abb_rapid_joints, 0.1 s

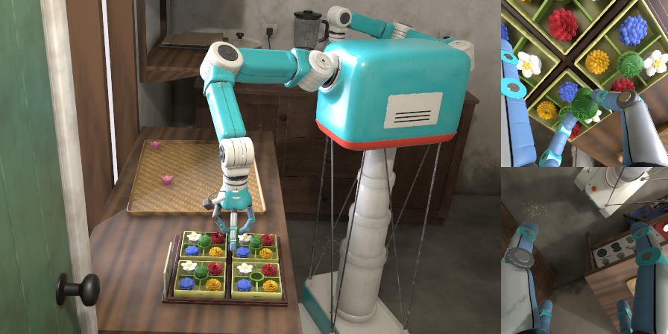R joints 90 19 -57 98 92 -105 7, 353 21 280, 0 0 -100, 0 100 0, 126, tips 0 -73 123, 72 0 123, 0 72 123, -72 0 123. L joints -49 98 -100 89 -104 -60 73, -302 617 88, 1 0 -100, 32 95 0, 27, tips 0 20 123, 93 0 112, 0 -21 123, -88 0 115. Torso joints 472. Base. Camera -1352 978 792, 84 -32 -43, -33 -94 5
T_ROB_R: MoveAbsJ [90.4,19.2,-57.4,98.2,92.4,-105.3,6.7], vmax, fine, tool0;
T_ROB_R: g_MoveTo 126.1;
T_ROB_R: Set_thumb [0.0,-72.6,123.2];
T_ROB_R: Set_index [72.4,0.0,123.3];
T_ROB_R: Set_middle [0.0,72.4,123.3];
T_ROB_R: Set_ring [-72.4,0.0,123.3];
T_ROB_L: MoveAbsJ [-49.5,97.9,-99.9,88.9,-103.9,-60.2,72.8], vmax, fine, tool0;
T_ROB_L: g_MoveTo 27.4;
T_ROB_L: Set_thumb [0.0,19.9,123.5];
T_ROB_L: Set_index [92.9,0.0,111.5];
T_ROB_L: Set_middle [0.0,-20.8,123.1];
T_ROB_L: Set_ring [-88.4,0.0,115.0];
Set_torso [472.2];
Set_base [0.0,0.0,0.0];

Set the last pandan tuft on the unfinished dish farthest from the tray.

T_ROB_R: MoveAbsJ [90.6,19.2,-57.3,98.1,92.5,-105.4,6.7], vmax, fine, tool0;
T_ROB_L: MoveAbsJ [-51.4,88.7,-104.7,78.4,-101.1,-66.7,72.4], vmax, fine, tool0;
T_ROB_L: g_MoveTo 12.4;
T_ROB_L: Set_thumb [0.0,17.3,122.4];
T_ROB_L: Set_index [93.5,0.0,111.2];
T_ROB_L: Set_middle [0.0,-16.2,121.4];
T_ROB_L: Set_ring [-92.7,0.0,110.9];
Set_torso [470.7];
Set_base [0.2,0.0,0.0];
